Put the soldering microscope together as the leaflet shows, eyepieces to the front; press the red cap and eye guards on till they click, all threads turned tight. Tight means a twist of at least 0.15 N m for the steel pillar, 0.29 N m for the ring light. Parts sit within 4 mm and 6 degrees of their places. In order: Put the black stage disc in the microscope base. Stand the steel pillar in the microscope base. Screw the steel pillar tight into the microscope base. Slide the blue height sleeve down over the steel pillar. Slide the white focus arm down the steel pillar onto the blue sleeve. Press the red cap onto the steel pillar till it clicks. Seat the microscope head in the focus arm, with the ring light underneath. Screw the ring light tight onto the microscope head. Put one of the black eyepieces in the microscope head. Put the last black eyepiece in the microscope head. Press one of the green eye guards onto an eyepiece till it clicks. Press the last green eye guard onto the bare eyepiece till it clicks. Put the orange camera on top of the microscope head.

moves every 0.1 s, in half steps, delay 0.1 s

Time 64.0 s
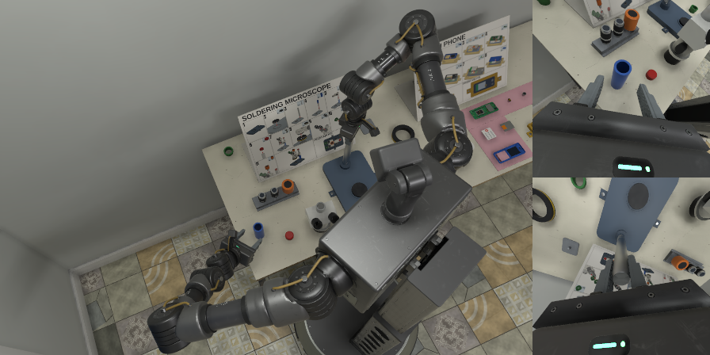C564 R554872464500600500452500413030e597775497 L466901387540562568586500449059e423814296

R500500500500410500500
R500500500500386500500
R500500500500374500500e500500500
R502500499500372500500
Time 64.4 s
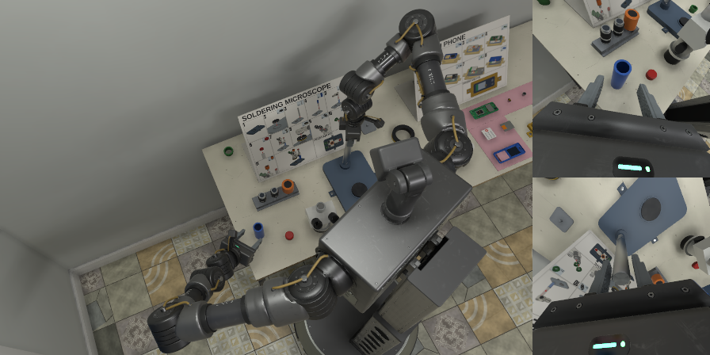C564 R554872464500600500505500400036e597775497 L466901387540562568586499449059e423814297

R502500499500370500500e497494499
R500498500500372500500
R500498500502372499500
R500500500500370500500
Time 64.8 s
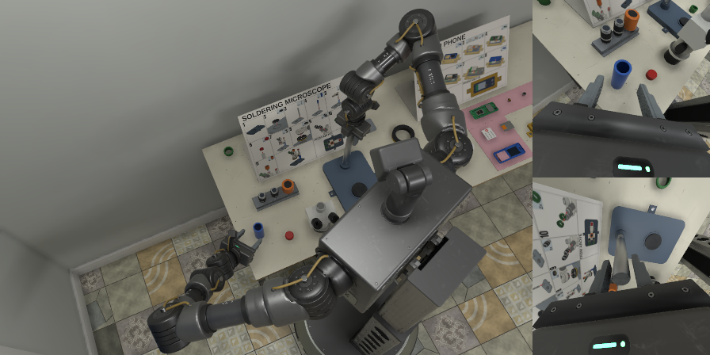C564 R554872464500600500580500440036e597774497 L466901387540562568586500449059e423814297

R500500500500370500500e500498500
R500500500501372502500
R500500500501370502500
R500500500500370500500e500498500
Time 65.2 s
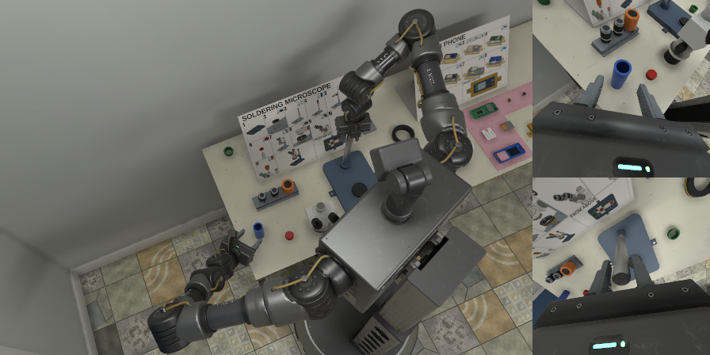C564 R554872464500600500597500524036e596774497 L466901387540562568586499449059e423814296

R500500500500370500500
R500500500500370500500
R500500500500372500500
R500500500500372500500e497498499
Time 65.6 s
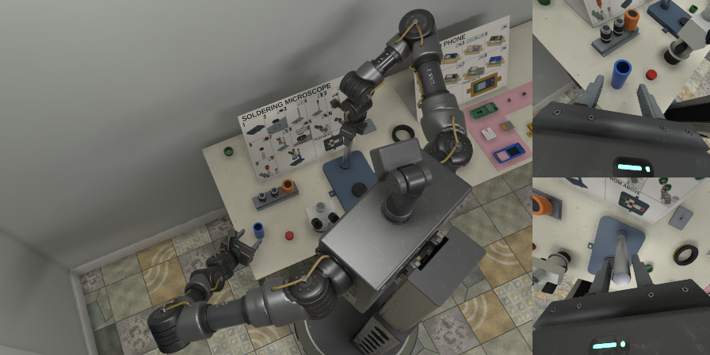C564 R554872464500600500542500591036e597775497 L466901387540562568586500449059e423814296

R500500500500372500500
R500500500501376502500
R500498500501392502500
R500498500500416500477e500496500
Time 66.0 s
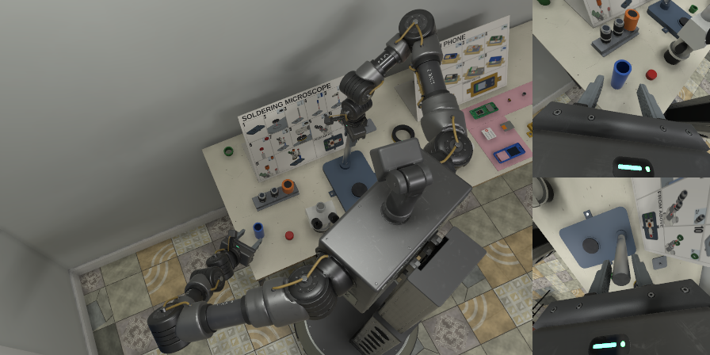C564 R554872464500600500459500591036e597775497 L466901387540562568586500449059e423814297

R500500500500448500500
hold
R500500500500516500500
R500500500500550500500
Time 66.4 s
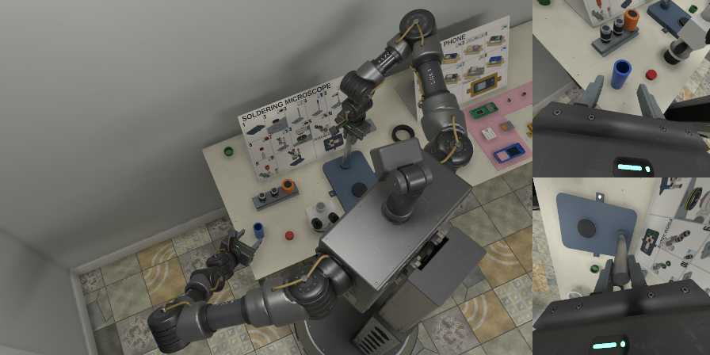C564 R554872464499600500426500567025e597775497 L466901387540562568586500449059e423814297

R500500500500582500500
R500500500500604500500e495496498
R500500500500616500500
R500500500500618500500
